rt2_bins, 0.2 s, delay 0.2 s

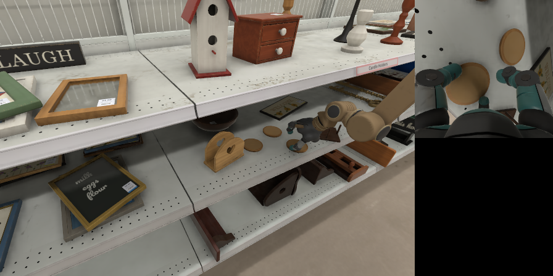R 688 -32 647, 55 10 -83, 56 -78 28, 72, tips 0 -51 120, 30 17 116, -47 27 120. Camera 223 638 1169, 72 -37 -58, -46 -89 0

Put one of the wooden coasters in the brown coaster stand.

0 128 127 129 128 128 128 134 128 126 128 130 130 128 126 130 129
